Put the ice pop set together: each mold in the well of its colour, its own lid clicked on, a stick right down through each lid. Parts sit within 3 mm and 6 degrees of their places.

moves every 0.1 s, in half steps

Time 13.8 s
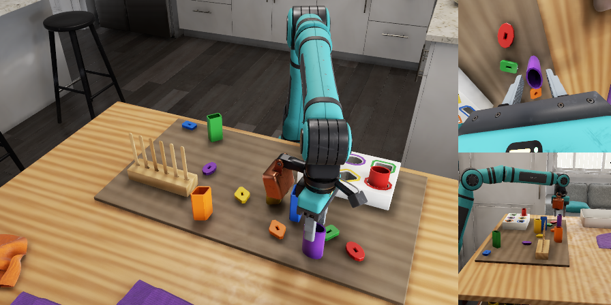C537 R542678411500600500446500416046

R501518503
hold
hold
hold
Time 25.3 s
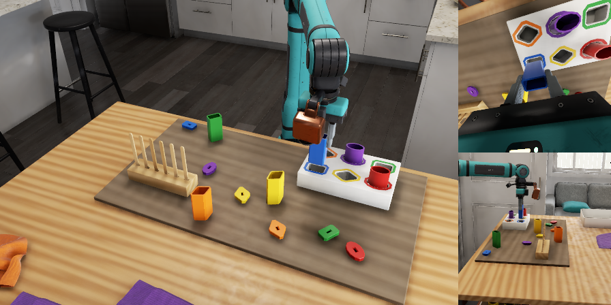C537 R553665474500600500589500455042

hold
R499506502
hold
hold
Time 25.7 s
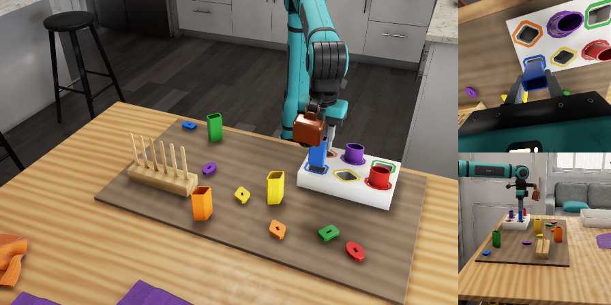C537 R553666474500600500590500456042

hold
R501498503
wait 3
R501508503
R501518503503502499500
R501526503
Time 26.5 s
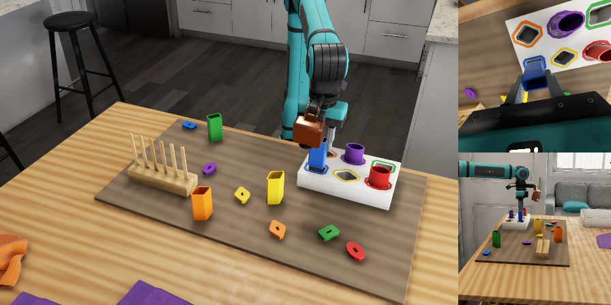C537 R553668474500600500589500455042

R501530503
R501538503
R501546503
R501550503
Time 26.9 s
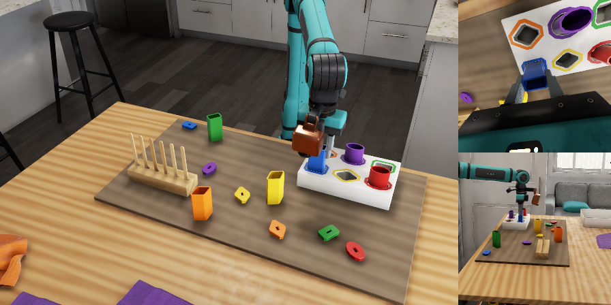C537 R553673474501600501589500455042

R501546503
R501536503
R500522504
R500512504
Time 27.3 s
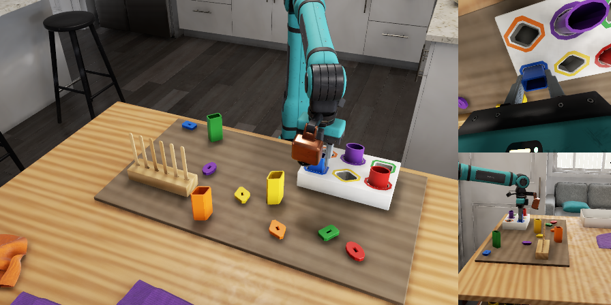C537 R553679474501600501589500455042

hold
hold
hold
R499500502502500501510
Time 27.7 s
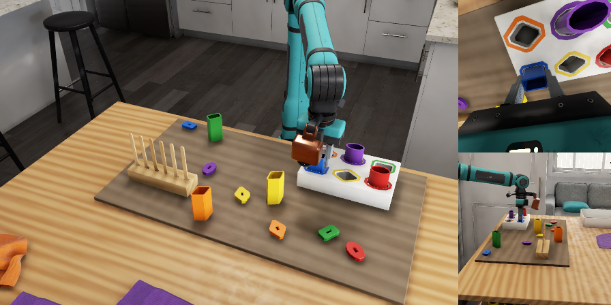C537 R553680474500600501589500455042

R499500502500500500509
hold
hold
R501488503
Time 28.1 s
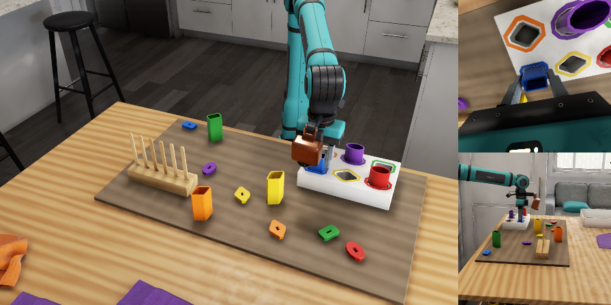C537 R553680474500600501589500455051

R501470503
R496446500500504500500
R486424493500508500500
R467418481500518500500
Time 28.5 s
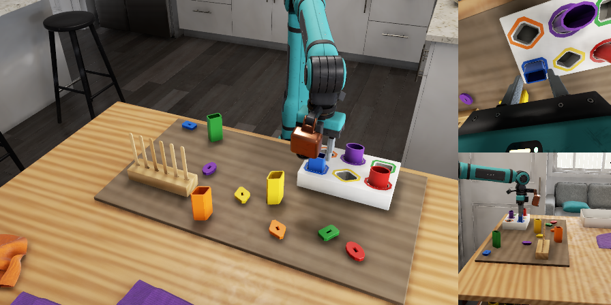C537 R552672473500600501588500453051

R446424469500532500500
R427444458500542500500
R416464450500550500500
R410484447500552500500
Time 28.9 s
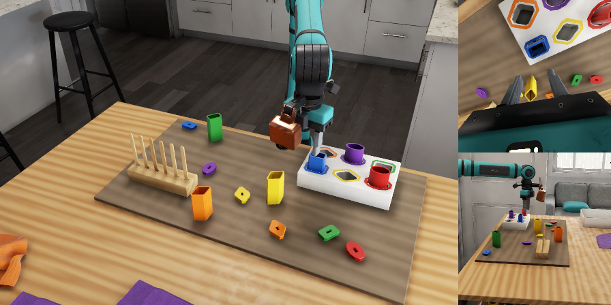C537 R542664467501600501576500436051

R408500446499552502500
R411516450499550502500
R418532453499546502500
R435542464499538502500
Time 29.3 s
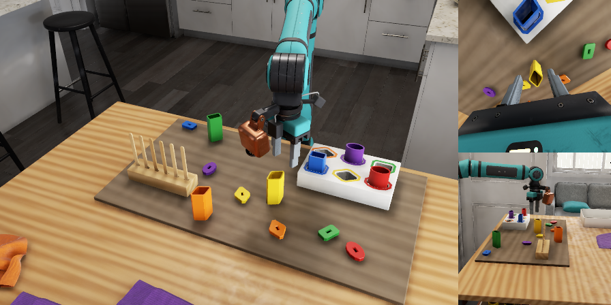C537 R529667459501600500557500418051

R456544476499526502500
R475538488
R488526497
R496516500
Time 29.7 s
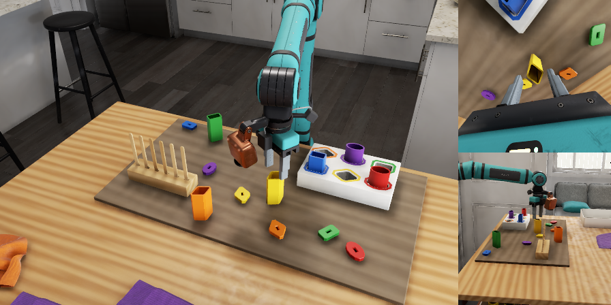C537 R524673457500600500550500413051

R499508502499502502500
hold
hold
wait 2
R501506503500496500500
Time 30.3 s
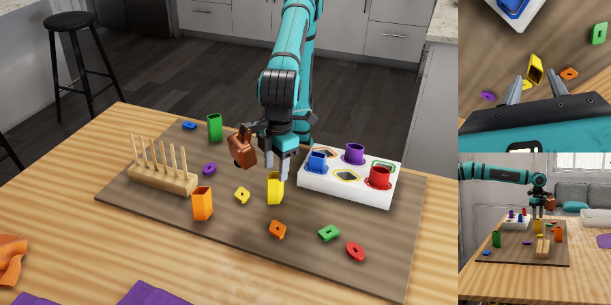C537 R524674457500600500549500413051

R501514503500490500500
R501526503500488500500
R500534500500490500500
R500534500
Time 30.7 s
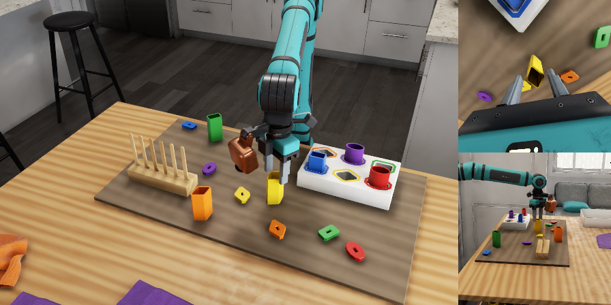C537 R525677457500600500554500416051

R499528502500496500500
R501520503
hold
hold
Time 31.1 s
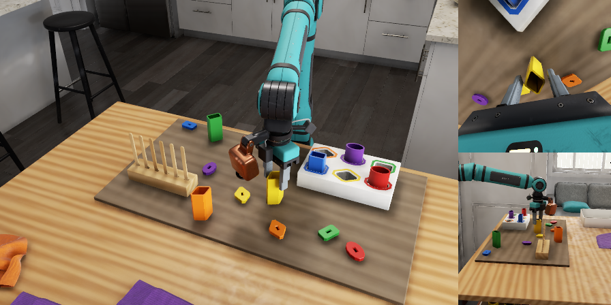C537 R525681456500600500555500416051

hold
R499498502498500499460
R499498502500500500460
R499498502500500500460
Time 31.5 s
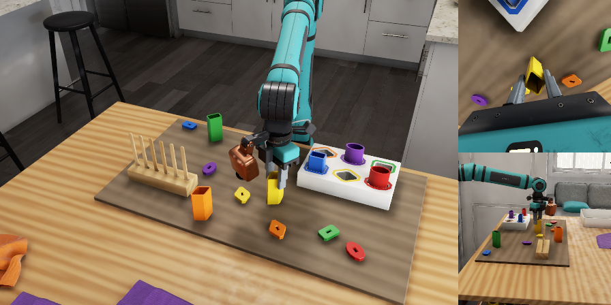C537 R525681456500600500555500417035

R501498503500500500490
R501496503500500500490
R504482502500502500490
R509462500500506500500
R526434493500516500500
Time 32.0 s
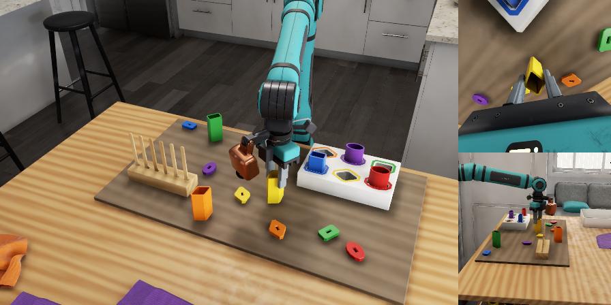C537 R525680456500600500554500416035

R546414489498526499500
R565406485500538500500
R579410485500546500500
R586422489500550500500
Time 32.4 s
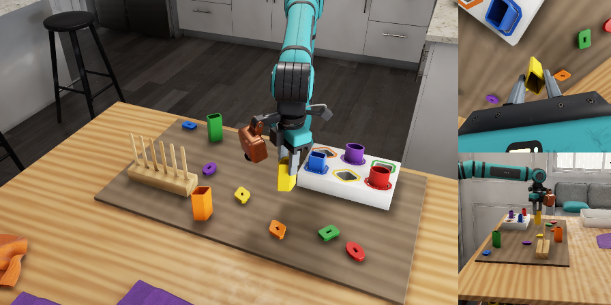C537 R533667454499600500540500408035

R586434493500552500500
R586444502499552497500
R583452507499552497500
R583460516499552497500
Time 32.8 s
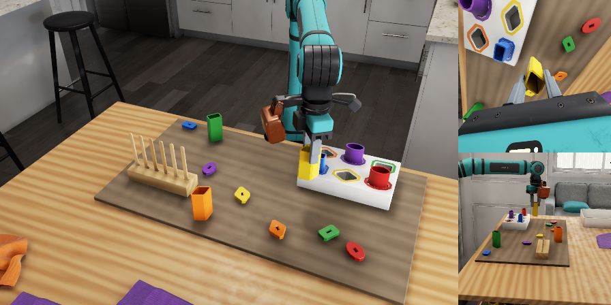C537 R546658453500600500514500401035

R581468522500552500500
R582476529500552500500
R580484537500552500500
R577498542501552498500
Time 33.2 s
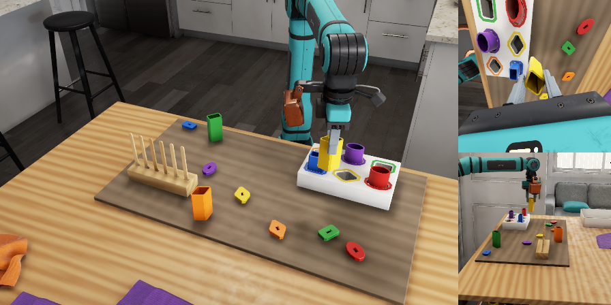C537 R557655455499600500490500401035

R575514548501552498500
R566536548501546498500
R554552544500538500500
R535556533500526500500
